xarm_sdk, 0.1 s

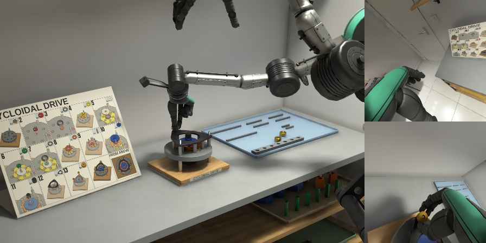R 599 -370 930, 3 0 -100, -19 -98 0, 17, tips 14 30 124, 24 63 126, 6 62 125, -10 43 56, -22 42 51. L 540 188 1366, 0 0 -100, -100 0 0, 96, tips 15 12 123, 21 -106 124, 4 -106 125, -13 -107 122, -28 -104 102. Base. Camera 624 1384 1572, -3 -94 -34, -100 3 0
right.set_servo_cartesian([598.6, -370.0, 929.7, -179.9, -1.5, -11.0])
right.set_gripper_position(154)
right.move_thumb(13.9, 29.8, 124.1)
right.move_index(24.1, 62.7, 125.6)
right.move_middle(6.4, 61.8, 124.5)
right.move_ring(-9.9, 42.9, 55.8)
right.move_little(-21.8, 41.8, 51.0)
left.set_servo_cartesian([539.7, 188.5, 1365.7, 180.0, 0.3, -90.0])
left.set_gripper_position(850)
left.move_thumb(15.1, 12.0, 123.1)
left.move_index(21.1, -105.7, 124.2)
left.move_middle(4.0, -106.2, 125.3)
left.move_ring(-12.5, -106.9, 121.5)
left.move_little(-28.1, -104.4, 102.2)
base.move(0.0, 0.0, 0.0)

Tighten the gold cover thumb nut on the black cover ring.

right.set_servo_cartesian([598.7, -370.0, 929.3, -180.0, -1.0, -9.5])
right.set_gripper_position(24)
right.move_thumb(18.9, 43.8, 120.1)
right.move_index(22.6, 53.0, 122.5)
right.move_middle(6.5, 57.8, 123.5)
right.move_ring(-10.0, 42.4, 56.0)
right.move_little(-21.3, 41.5, 51.1)
left.set_servo_cartesian([540.2, 187.8, 1365.6, 179.9, 0.3, -90.0])
